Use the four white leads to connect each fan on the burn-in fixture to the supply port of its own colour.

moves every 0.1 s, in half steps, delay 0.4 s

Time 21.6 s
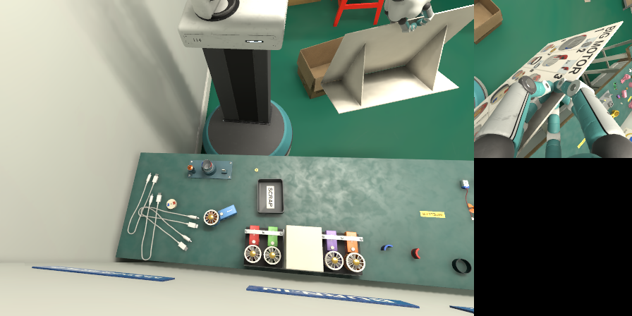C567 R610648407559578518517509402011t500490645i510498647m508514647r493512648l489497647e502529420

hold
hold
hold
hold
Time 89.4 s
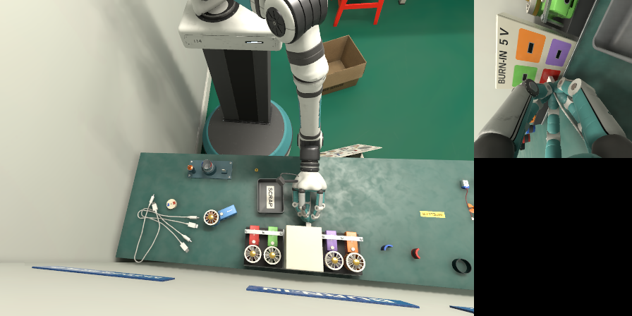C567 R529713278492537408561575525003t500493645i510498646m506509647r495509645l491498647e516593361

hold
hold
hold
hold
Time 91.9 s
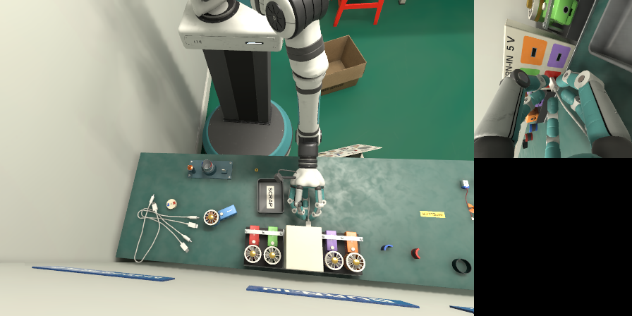C567 R527710281492538408564573524029t500477646i521493647m513518647r486518647l479493646e515588362

R501476593515522458500
R506482604515522458500
R508486609515524458500
R510486610516526461500
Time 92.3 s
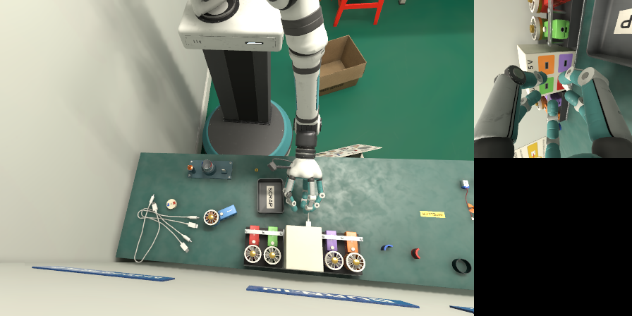C567 R522698289488546412585550514040t500472646i526491647m516523647r484522647l473491646e513570369

R510486610516526461500
R507486611516526461500
R507488611515526463500
R507488611514526465500
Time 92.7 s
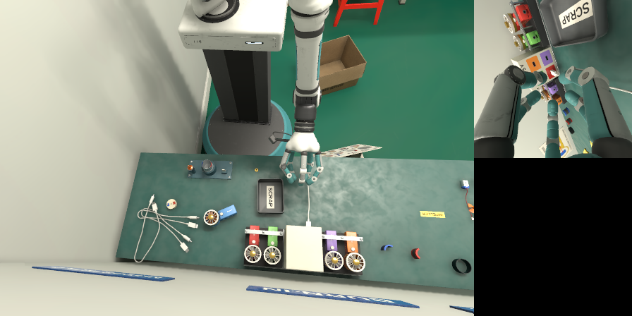C567 R524696309489557419597524504040t500472646i526491647m517523647r484522647l473491646e514560378

R510490608514528465500
R509498601513530467500
R511520574515532469500
R515546543514536471500
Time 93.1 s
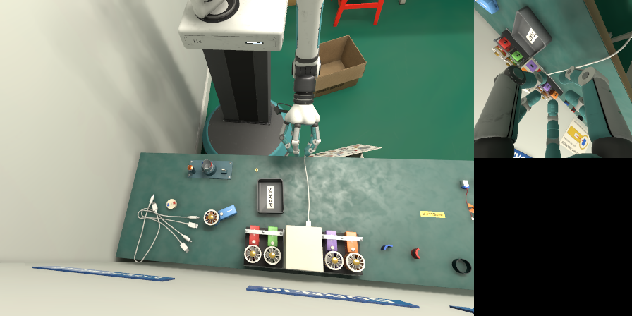C567 R525693332492568427599496485040t500472646i526491647m517523647r484522647l473491646e515550390

R517566516512542475500
R515576500511544478500
R516578493509544478500
R516576493507544477500
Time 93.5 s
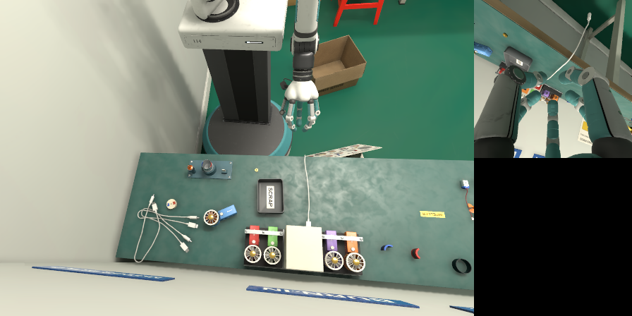C567 R528695354495578437587473459040t500472646i526491647m517523647r484522647l473492646e519547401

R514576493506544479500
R514576493506542479500
R516574493505542478500
R513570494504542480500
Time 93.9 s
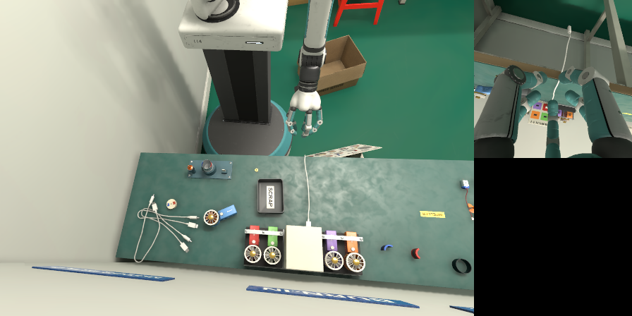C567 R532712354489583446563463431040t500472646i526491647m517523647r484522647l473492646e528560395

R510562496503538482500
R510552496502532484500
R508538497503524488500
R504526500502516490500
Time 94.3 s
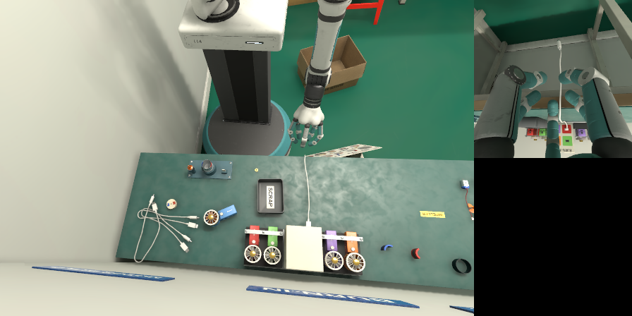C567 R535729353486587453531459414040t500472646i526491647m517523647r484522647l473492646e534575389

R502514501500508494500
hold
R497498501500500500500
hold
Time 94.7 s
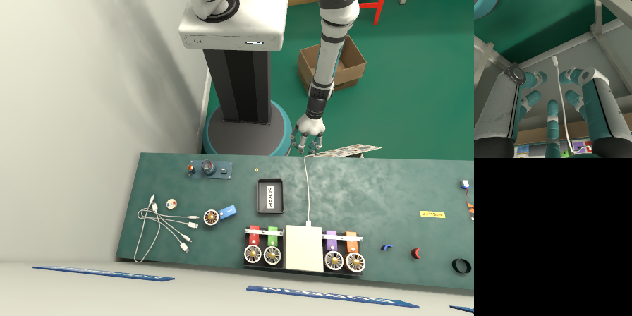C567 R537739352484589458508459409040t500472646i526491647m517523647r484522647l473492646e535582386

R497502501
R497522501501498503500
R496544500503496503500
R493554495
R493554486502498501500
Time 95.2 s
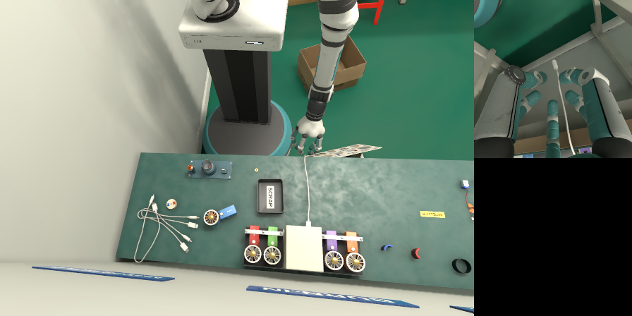C567 R538741352485590459504459409040t500472646i526491647m517523647r484522647l473492646e536583385

R493544469498500499500
R494532457497502497500
R493526463497504497500
R495524474499502497500
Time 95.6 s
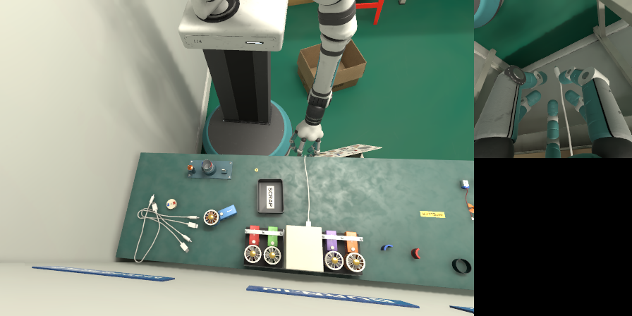C567 R537749352484590460506460408040t500472646i526491647m517523647r484522647l473492646e537591384

R498516488
R499504497
hold
hold
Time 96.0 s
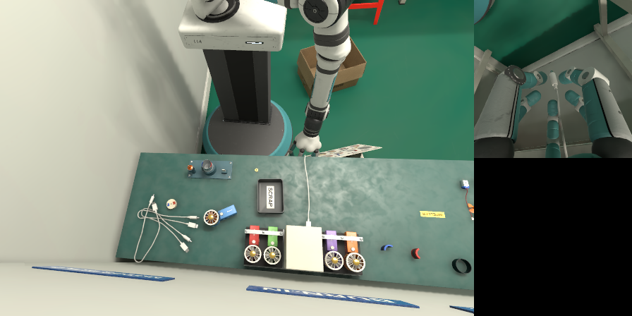C567 R536758344485590459504459409040t500472646i526491647m517523647r484522647l473492646e535600378

R500500500t500501500i498501500m499498500r502498500l501500500
R500502500t500504500i495502500m497495500r503496500l504501500
Rr503496500
Rt500504500i495502500m496495500r503495500l504501500
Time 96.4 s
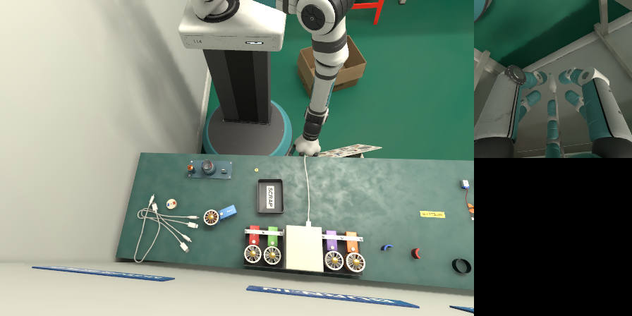C567 R536760342485590459504459409040t500472646i526491647m517523647r484522647l473492646e534602377

Rt500504500i495502500m496495500r504495500l505501500
Rt500504500i495502500m496495500r504495500l504501500
Rt500504500i495502499m496495499r504495499l505502500
Rt500504500i494501499m496495499r504495499l505502500
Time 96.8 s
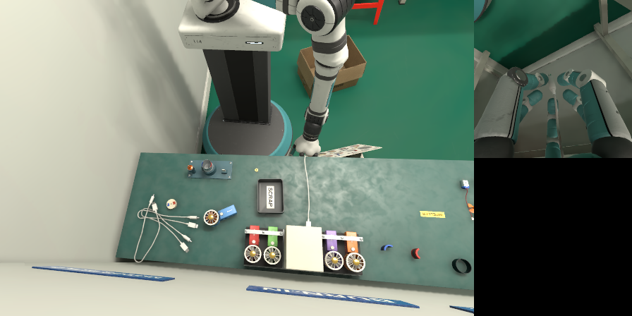C567 R536760342485590459504459409032t500476646i522493647m514519647r486519647l476492646e534603377

Rt500504500i495501500m496495500r503495500l505502500
Rt500504500i496501500m497496500r503496500l505502500
Rt500504500i496502500m497496500r503496500l505502500
Rt500505500i495502500m496495500r504495500l505502500
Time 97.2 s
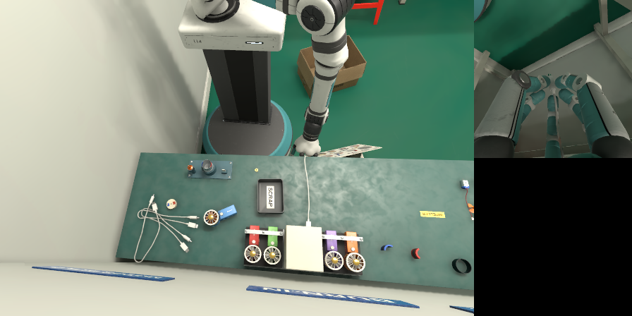C567 R536760342485590459504459409019t500480646i517495647m510513647r490513647l481494647e534603377

Rt500505500i495502500m496494501r504495500l506502500
Rt500505500i494502499m495493501r505494501l506502499
Rt500502500i492503502m498496500r502497500l507503500
Rt500500499i499500499m499498496r501498497l508503501
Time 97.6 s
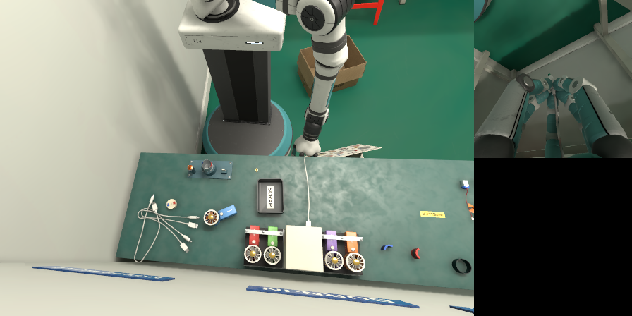C567 R536760342485590459504459409009t500485646i512496647m507509647r493509647l486496647e534603377

Rt500504498i495502496m495493496r505493497l507502498
Rt500507497i490504491m492489493r509489495l510503492
Rt500509496i487505491m489486492r511485493l513504488
Rt500507497i489503493m491488493r509488493l511503491
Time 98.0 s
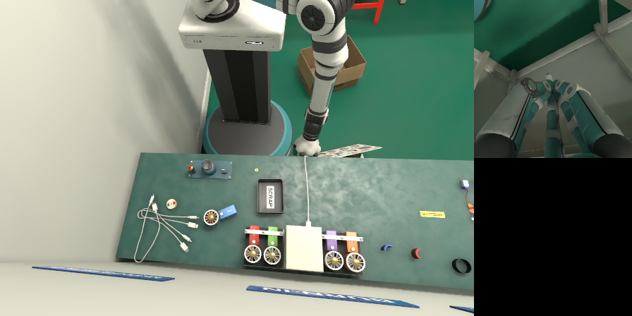C567 R536760342485590459504459409003t500489647i509497651m505506651r494507650l490497650e534603377

Rm491489493
Rt500507496i489504493m490488492r509488492
R497496501t500509495i486505492m488487491r510486491l513504492
R498476510500502500500t500510494i486506490m487486490r511486490l514505491
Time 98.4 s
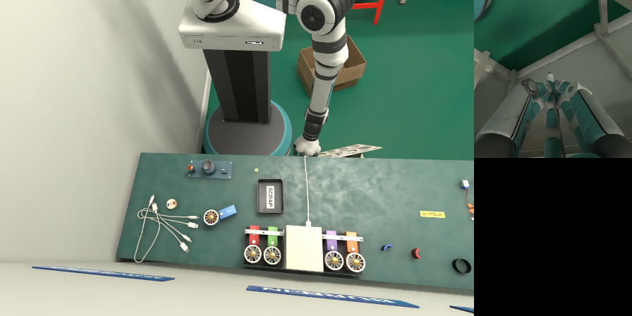C567 R536760342485590459504459409000t500490647i508497647m505504650r496505650l491498648e534603377

R501452520500506500500
R502430527500508500500i486506491
R500416526499510497500
R498406516498514495500
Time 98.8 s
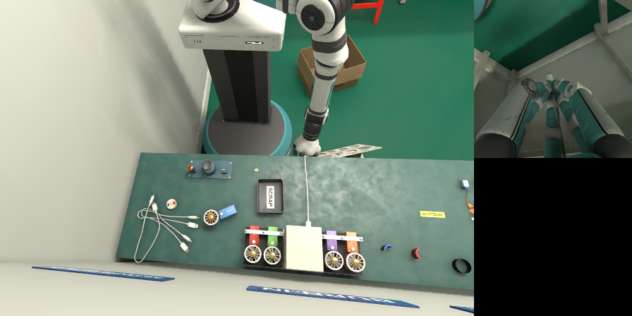C567 R536759342485590459504459409000t500490647i508496648m505503650r496504650l492497647e534602377

R498404506498518495500
R498402499496520494500
R497402497497518492500
R494404493495516491500
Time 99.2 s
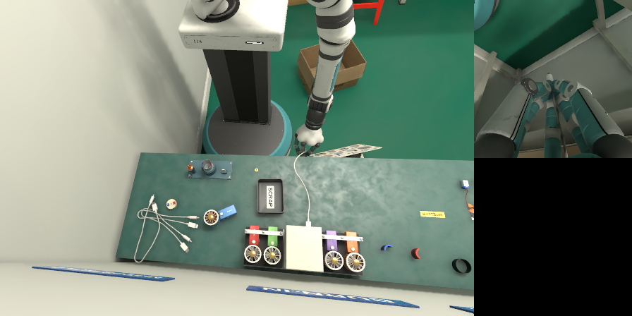C567 R536744347484590460497459409000t500489647i508496648m505503650r496504650l492497647e534589381

R489406489494510493500
R479414483494494504500
R470428477497476514500
R465450475496464520500
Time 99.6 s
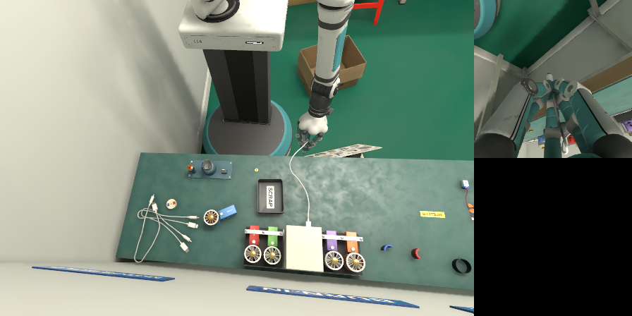C567 R536720346484590459481457412000t500489647i508496648m505503650r496504650l492497647e526564387

R464466477497460525500
R463474479498458527500
R465476479498458527500
R464476477498460527500
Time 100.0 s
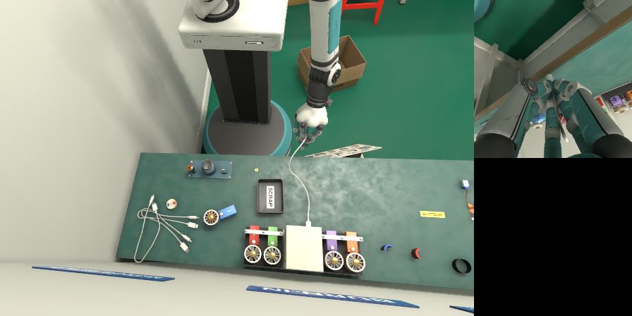C567 R532705342484588455492454412000t500489647i508496648m505503650r496504650l492497647e519554389

R464476477498462527500
R463476479497462529500
R463476479499460530500
R464476477499460530500
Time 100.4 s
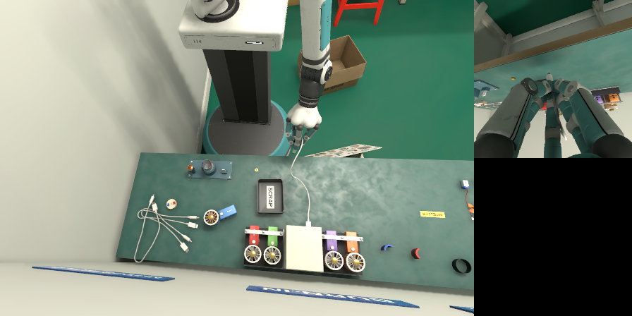C567 R523699336482583448534455417000t500489647i508496648m505503650r496504650l492497647e513549389

R462478476499462530500
R463480474498464532500
R462482472498464532500
R463486470498464532500
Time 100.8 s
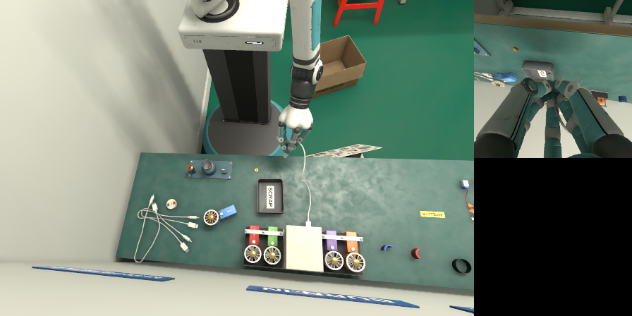C567 R516695331481579442562464430000t500489647i508496648m505503650r496504650l492497647e509547388

R461490467500464532500
R461492467499466534500
R462492465499466534500
R462492465499466534500
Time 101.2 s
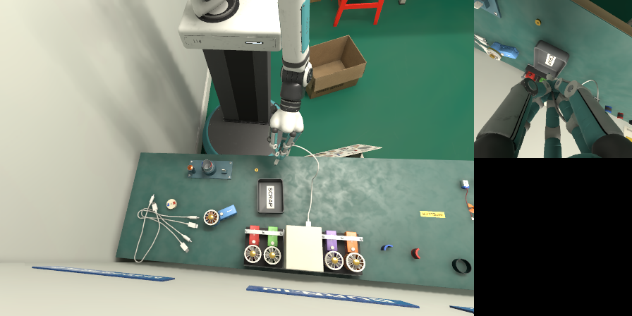C567 R509691325480574436585481452000t500489647i508496648m505503650r496504650l492497647e505546386

R460492465499468534500
R460494465498468536500
R463498464498466536500
R469504464499466534500
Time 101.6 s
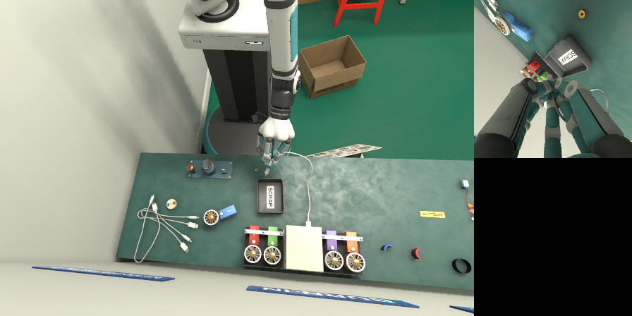C567 R501689317480569431597504476000t500489647i508496648m505503650r496504650l492497647e500547381

R475508466501468535500
R480516468501468535500
R487522469501466535500
R491530468501466535500
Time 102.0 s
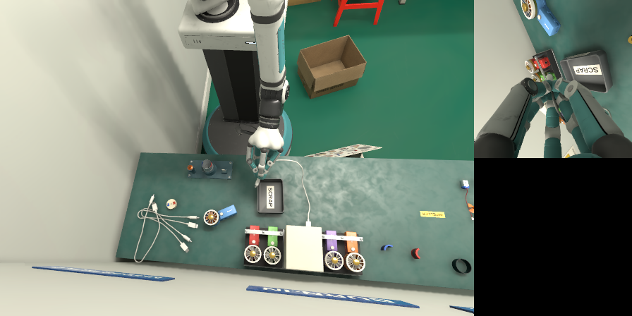C567 R493689308481563425595531501000t500489647i508496648m505503650r496504650l492497647e495549376

R493534469499466534500
R495536470499466534500
R495534470499468534500
R494530472499470530500
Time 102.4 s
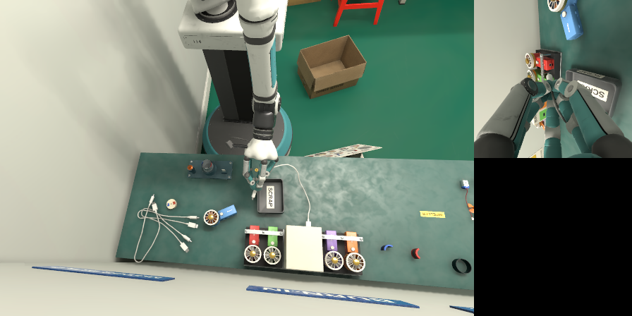C567 R489693300484560421580554524000t500489647i508496648m505503650r496504650l492497647e492554369

R495528474498474525500
R497522481498480521500
R496514488498486516500
R498506495499492508500
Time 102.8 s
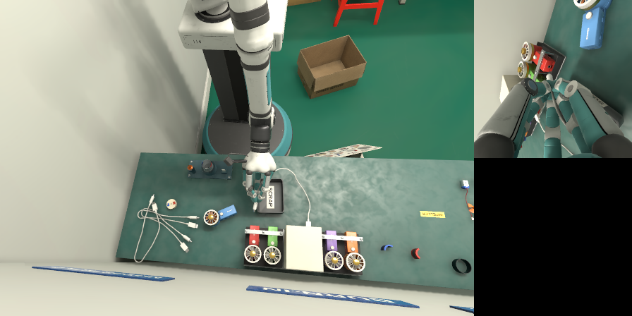C567 R489701293489556418556572541000t500489647i508496648m505503650r496504650l492497647e491564361

hold
hold
R495502491
R492506484
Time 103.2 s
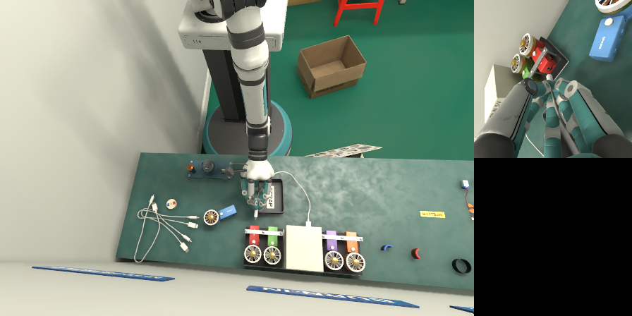C567 R488706288492553416538580547000t500489647i508496648m505503650r496504650l492497647e488571356

R493506486
R495502491
R498500495
R498498495
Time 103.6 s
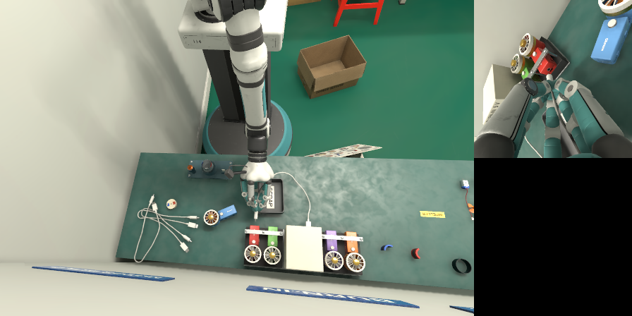C567 R488706287493553416538580547000t500489647i508496648m505503650r496504650l492497647e488572356

R498498495
R498498495
hold
hold
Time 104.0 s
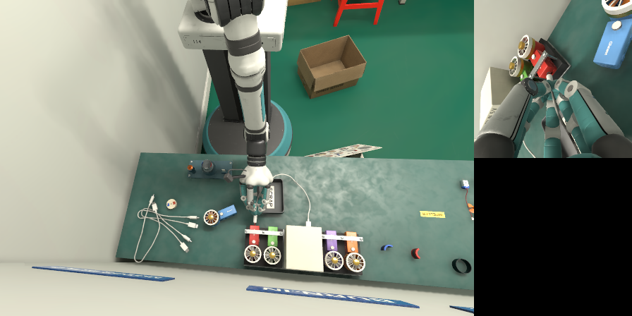C567 R487707285493554416538579547000t500489647i508496648m505503650r496504650l492497647e487573355

R498502499
R498506499
R498508499
R500510500
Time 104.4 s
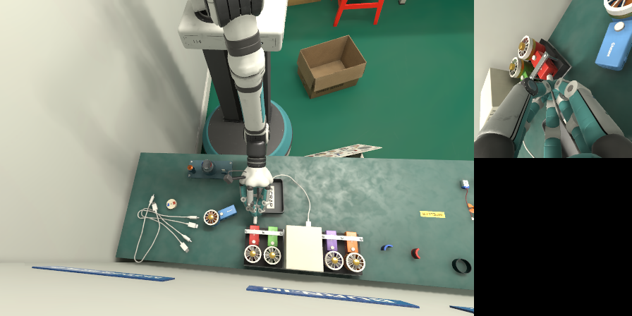C567 R487707284493554416538579547000t500489647i508495648m505503650r496504650l492497647e487573355

R499512497
R500512496
R498506488
R497502481
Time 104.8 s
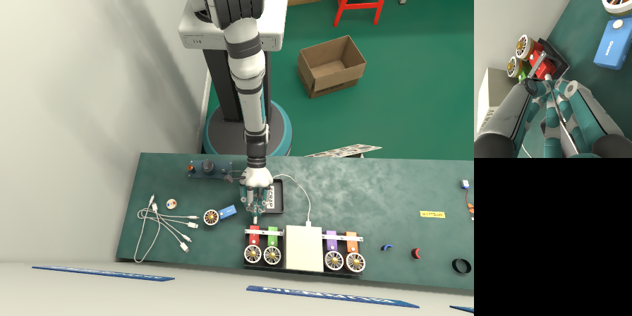C567 R487709284493553416538580547000t500489647i508496648m505503650r497504650l492498647e487575354

R495502481
R495500481
R497496480
R500494478
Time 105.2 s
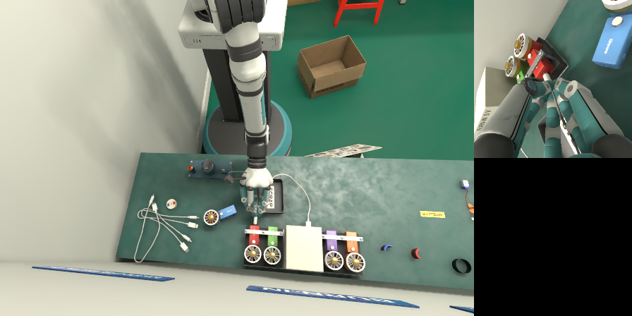C567 R487710284492553415538580546000t500490646i508495648m506504650r497505650l492498647e487576353

R502498479
R504502480
R501502481
R497502481t500508496
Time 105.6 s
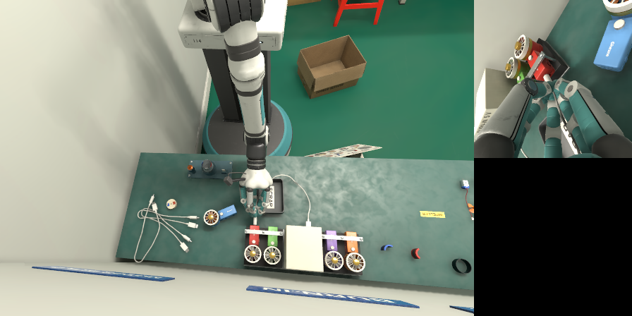C567 R487709283492553416538580547000t500491645i508496648m506504651r497506650l492500647e487576353

hold
R498500484
hold
hold
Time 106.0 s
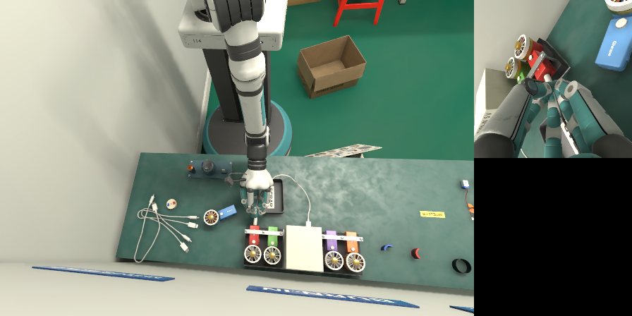C567 R487710283492553416538580547000t500492645i508496648m507505651r498506650l492500647e487576353

hold
R499500493
R500498500
R500498506
R498496510
R498496510
hold
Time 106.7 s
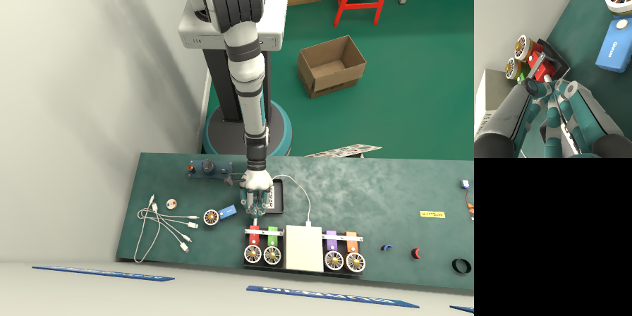C567 R487710282492553416538580547000t500492645i508496648m507505651r498506650l492500647e487576353

hold
Rl513503492
Rt500508496
Rt500503498i492505494m490492494r505491494l507501495
